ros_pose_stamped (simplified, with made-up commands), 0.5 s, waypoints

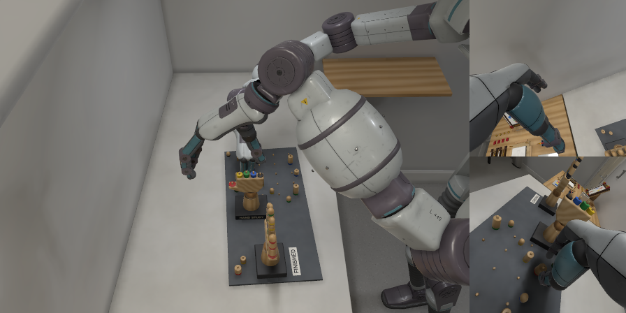R 700 -240 71, 1 0 -100, 18 98 0, 20, tips 22 30 153, 23 86 154, 8 55 93. L 805 205 570, 0 0 -100, -100 0 0, 119, tips 22 14 152, 30 -130 154, 6 -130 154. Base. Camera 841 861 1215, -6 -72 -69, -99 14 -5
right_pose: {position: {x: 0.7004, y: -0.2398, z: 0.0712}, orientation: {x: 0.089, y: 0.996, z: 0.001, w: 0.005}}
right_gripper: {position: 0.0198}
right_thumb: {thumb_x: 0.0218, thumb_y: 0.0302, thumb_z: 0.1530}
right_index: {index_x: 0.0227, index_y: 0.0860, index_z: 0.1544}
right_middle: {middle_x: 0.0084, middle_y: 0.0547, middle_z: 0.0931}
left_pose: {position: {x: 0.8045, y: 0.2047, z: 0.5696}, orientation: {x: -0.706, y: 0.708, z: 0.001, w: 0.002}}
left_gripper: {position: 0.1190}
left_thumb: {thumb_x: 0.0216, thumb_y: 0.0136, thumb_z: 0.1519}
left_index: {index_x: 0.0299, index_y: -0.1296, index_z: 0.1536}
left_middle: {middle_x: 0.0058, middle_y: -0.1301, middle_z: 0.1545}
base: {forward: 0.0000, left: 0.0000, turn_left: 0.000}

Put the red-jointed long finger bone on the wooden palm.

right_pose: {position: {x: 0.7003, y: -0.2407, z: 0.0402}, orientation: {x: 0.089, y: 0.996, z: 0.000, w: 0.005}}
right_gripper: {position: 0.0105}
right_thumb: {thumb_x: 0.0217, thumb_y: 0.0371, thumb_z: 0.1530}
right_index: {index_x: 0.0237, index_y: 0.0795, index_z: 0.1546}
right_middle: {middle_x: 0.0084, middle_y: 0.0547, middle_z: 0.0934}
left_pose: {position: {x: 0.8043, y: 0.2046, z: 0.5699}, orientation: {x: -0.706, y: 0.708, z: 0.001, w: 0.002}}
base: {forward: -0.0001, left: 0.0000, turn_left: 0.000}
